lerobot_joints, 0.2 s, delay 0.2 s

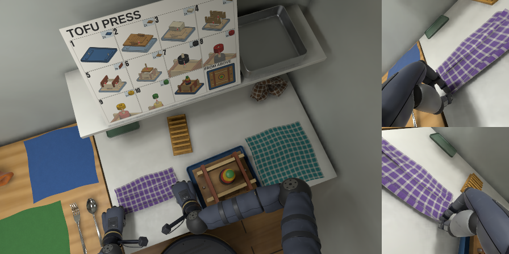R joints 52 33 -103 108 2 -73 99, 449 -81 19, 10 0 -99, 99 4 10, 0, tips 13 40 125, 17 52 126, 6 45 63, -10 42 56, -22 41 51. L joints 51 47 -101 111 0 -56 90, 454 146 19, 10 -2 -99, -98 19 -10, 0, tips 16 -40 123, 17 -54 124, 7 -45 63, -10 -43 56, -22 -42 51. Torso joints 794. Base. Camera 350 -80 1180, 27 -12 -96, -38 -92 1
{"right_j1.pos": 51.8, "right_j2.pos": 33.2, "right_j3.pos": -102.9, "right_j4.pos": 108.3, "right_j5.pos": 1.6, "right_j6.pos": -72.7, "right_j7.pos": 98.7, "right_grip.pos": 0, "right_thumb_x.pos": 13.2, "right_thumb_y.pos": 39.7, "right_thumb_z.pos": 125.1, "right_index_x.pos": 16.6, "right_index_y.pos": 51.6, "right_index_z.pos": 125.6, "right_middle_x.pos": 6.2, "right_middle_y.pos": 44.9, "right_middle_z.pos": 62.6, "right_ring_x.pos": -10.3, "right_ring_y.pos": 41.8, "right_ring_z.pos": 56.5, "right_little_x.pos": -21.7, "right_little_y.pos": 41.2, "right_little_z.pos": 51.2, "left_j1.pos": 51.3, "left_j2.pos": 46.6, "left_j3.pos": -101.3, "left_j4.pos": 111.0, "left_j5.pos": -0.2, "left_j6.pos": -56.4, "left_j7.pos": 89.8, "left_grip.pos": 0, "left_thumb_x.pos": 15.6, "left_thumb_y.pos": -39.7, "left_thumb_z.pos": 122.6, "left_index_x.pos": 16.5, "left_index_y.pos": -53.7, "left_index_z.pos": 123.8, "left_middle_x.pos": 6.7, "left_middle_y.pos": -44.8, "left_middle_z.pos": 63.0, "left_ring_x.pos": -10.0, "left_ring_y.pos": -42.5, "left_ring_z.pos": 55.8, "left_little_x.pos": -21.8, "left_little_y.pos": -41.6, "left_little_z.pos": 50.9, "t1.pos": 794.1, "forward.pos": 0.0, "left.pos": 0.0, "turn_left.pos": 0.0}

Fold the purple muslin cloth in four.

{"right_j1.pos": 55.7, "right_j2.pos": 33.6, "right_j3.pos": -102.1, "right_j4.pos": 109.9, "right_j5.pos": 8.1, "right_j6.pos": -73.1, "right_j7.pos": 96.2, "right_grip.pos": 0, "right_thumb_x.pos": 16.9, "right_thumb_y.pos": 56.1, "right_thumb_z.pos": 119.5, "right_index_x.pos": 19.5, "right_index_y.pos": 37.1, "right_index_z.pos": 120.4, "right_middle_x.pos": 6.2, "right_middle_y.pos": 44.8, "right_middle_z.pos": 63.1, "right_ring_x.pos": -10.3, "right_ring_y.pos": 42.8, "right_ring_z.pos": 55.5, "right_little_x.pos": -21.4, "right_little_y.pos": 41.5, "right_little_z.pos": 50.8, "left_j1.pos": 56.2, "left_j2.pos": 46.7, "left_j3.pos": -102.1, "left_j4.pos": 112.5, "left_j5.pos": 6.8, "left_j6.pos": -57.1, "left_j7.pos": 87.2, "left_grip.pos": 0, "left_thumb_x.pos": 15.7, "left_thumb_y.pos": -47.6, "left_thumb_z.pos": 119.7, "left_index_x.pos": 17.5, "left_index_y.pos": -45.9, "left_index_z.pos": 120.9, "left_middle_x.pos": 6.6, "left_middle_y.pos": -44.8, "left_middle_z.pos": 62.8, "left_ring_x.pos": -10.3, "left_ring_y.pos": -42.3, "left_ring_z.pos": 56.0, "left_little_x.pos": -21.4, "left_little_y.pos": -41.3, "left_little_z.pos": 51.1, "t1.pos": 794.5, "forward.pos": 0.0, "left.pos": 0.0, "turn_left.pos": 0.0}
